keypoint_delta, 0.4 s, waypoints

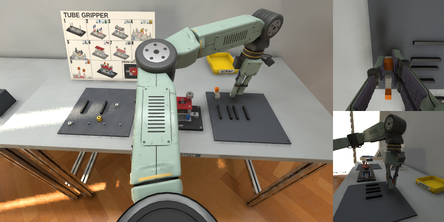R 292 410 506, 0 100 0, -5 0 -100, 13. Base. Camera 1320, 0 73 68, 100 0 0

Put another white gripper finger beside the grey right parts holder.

R499508501500501486501500511 B500500500
